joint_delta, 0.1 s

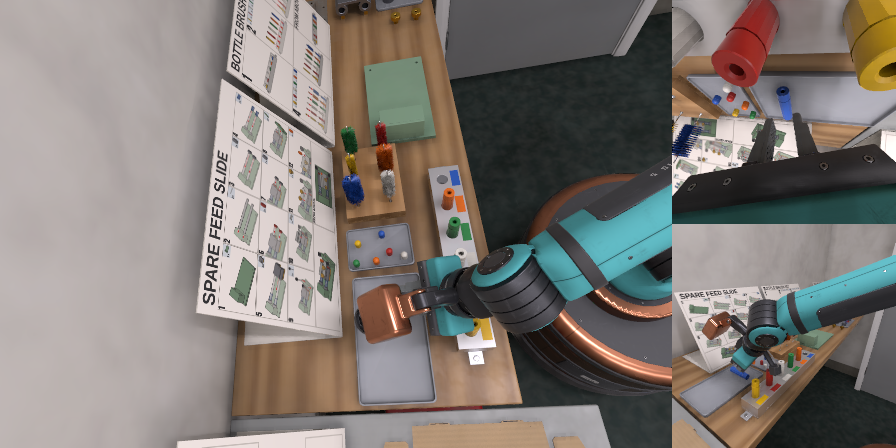R joints -6 -8 122 -37 41 36, 657 -20 69, 51 -34 -79, 18 94 -28, 25. Camera 709 144 731, 3 -46 -89, -94 29 -18

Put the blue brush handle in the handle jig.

R501505499507496544500
